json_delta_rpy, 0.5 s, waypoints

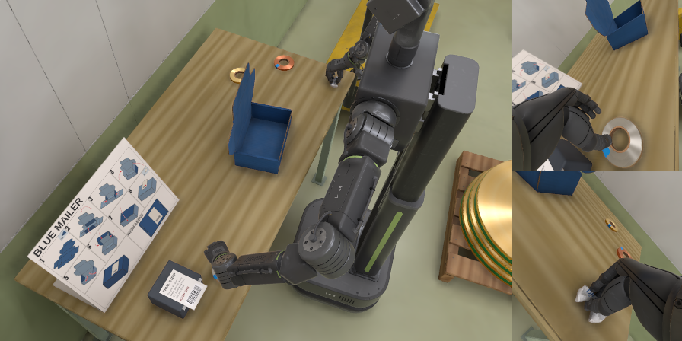R 243 -405 13, 0 0 -100, 99 10 0, 7, tips 12 22 106, 19 42 105, 3 41 106, -10 39 102, -23 39 92. L 363 473 76, -1 -7 -100, -71 70 -4, 38, tips 13 -14 104, 18 -64 106, 3 -65 105, -10 -65 102, -23 -67 92. Base. Camera 114 932 1328, 18 -52 -83, -94 -33 1

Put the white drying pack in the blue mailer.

{"right": {"position": {"x": 0.9, "y": 0.1, "z": 29.9}, "rotation": {"roll": 0.0, "pitch": 0.0, "yaw": 0.2}, "grip": 0.00, "thumb": {"thumb_x": 2.5, "thumb_y": 24.7, "thumb_z": -7.2}, "index": {"index_x": -1.8, "index_y": -9.4, "index_z": -4.1}, "middle": {"middle_x": 1.0, "middle_y": -6.5, "middle_z": -3.0}, "ring": {"ring_x": -0.6, "ring_y": 0.6, "ring_z": 0.3}, "little": {"little_x": -0.4, "little_y": 0.7, "little_z": 0.0}}, "left": {"position": {"x": 0.9, "y": -1.1, "z": 0.2}, "thumb": {"thumb_x": 0.3, "thumb_y": -0.2, "thumb_z": 0.1}, "middle": {"middle_x": 0.0, "middle_y": -0.1, "middle_z": 0.0}, "ring": {"ring_x": 0.0, "ring_y": -0.2, "ring_z": 0.0}, "little": {"little_x": -0.1, "little_y": -0.1, "little_z": 0.0}}}
